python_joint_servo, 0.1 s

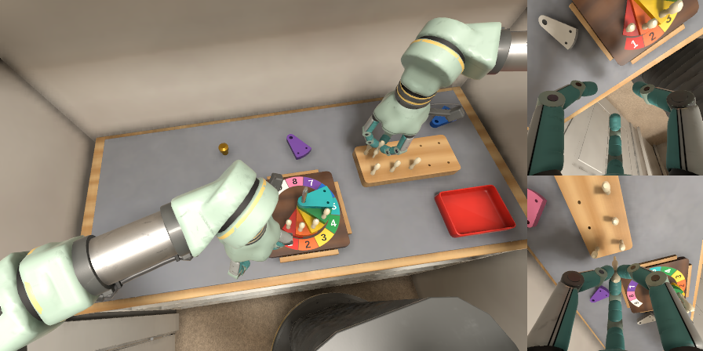R joints 114 32 -115 95 -98 92 85, 522 -172 158, 0 0 -100, -55 83 0, 7, tips 0 -11 146, 10 6 146, -10 6 146. L joints 113 40 -103 124 -105 99 -56, 395 161 168, 1 -1 -100, -28 -96 1, 55, tips 0 35 147, 30 -18 146, -31 -18 146. Torso joints 299. Base. Camera 284 151 683, 43 -9 -90, -30 -95 -5
right.servo_j([1.996, 0.550, -2.005, 1.655, -1.705, 1.609, 1.492])
right.gripper.move(0.007)
right.move_thumb(0.000, -0.011, 0.146)
right.move_index(0.010, 0.006, 0.146)
right.move_middle(-0.010, 0.006, 0.146)
left.servo_j([1.971, 0.707, -1.791, 2.169, -1.828, 1.719, -0.974])
left.gripper.move(0.055)
left.move_thumb(0.000, 0.035, 0.147)
left.move_index(0.030, -0.018, 0.146)
left.move_middle(-0.031, -0.018, 0.146)
torso.move(0.299)
base.move(0.000, 0.000, 0.000)

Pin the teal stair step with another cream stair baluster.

right.servo_j([2.020, 0.429, -1.931, 1.741, -1.674, 1.615, 1.441])
right.gripper.move(0.000)
right.move_thumb(0.000, 0.001, 0.140)
right.move_index(-0.006, -0.003, 0.136)
right.move_middle(0.006, -0.003, 0.136)
left.servo_j([1.934, 0.857, -1.859, 2.279, -1.913, 1.686, -0.997])
left.move_middle(-0.030, -0.018, 0.146)
